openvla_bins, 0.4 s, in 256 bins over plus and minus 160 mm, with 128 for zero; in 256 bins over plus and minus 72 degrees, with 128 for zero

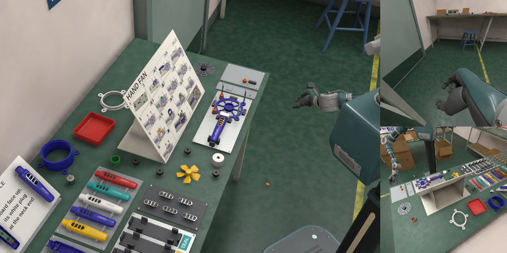R 482 -107 1997, -61 36 71, 38 -65 65, 17, tips 15 25 124, 15 69 125, 6 43 74, -10 40 66, -22 39 60. Base. Camera 1963, 5 -69 -72

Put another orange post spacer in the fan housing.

127 148 149 128 128 128 44 128 128 128 128 128 128 128 128 128 128 128 128 128 128 128 128 128 128
